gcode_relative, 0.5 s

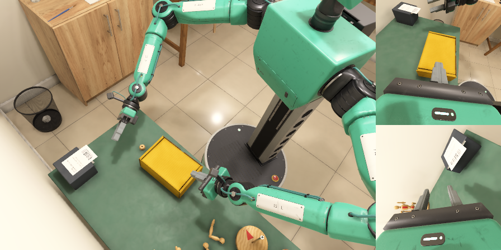R 764 -138 139, 74 59 -33, 7 -55 -83, 48. L 564 142 149, 33 -75 -57, -92 -40 0, 0. Base. Camera 810 404 1034, -31 -44 -84, -87 48 7

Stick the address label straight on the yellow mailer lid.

T1 G91 G1 X30.6 Y-14.5 Z-5.7 A6.4 B12.2 C-14.5 S48.0
